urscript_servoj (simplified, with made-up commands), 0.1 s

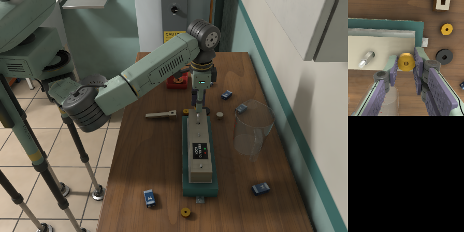R joints 54 108 -72 88 -71 108 -148, 733 -65 127, 0 0 -100, -12 99 0, 23. Torso joints 611. Base. Camera 730 -742 702, -9 73 -68, 99 10 -2
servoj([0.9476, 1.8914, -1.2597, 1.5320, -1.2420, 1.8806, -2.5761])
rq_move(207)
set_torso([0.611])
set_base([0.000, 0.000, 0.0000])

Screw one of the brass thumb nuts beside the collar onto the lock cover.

servoj([0.9472, 1.8853, -1.2656, 1.5300, -1.2504, 1.8740, -2.5826])
rq_move(227)
set_base([0.000, 0.000, -0.0002])
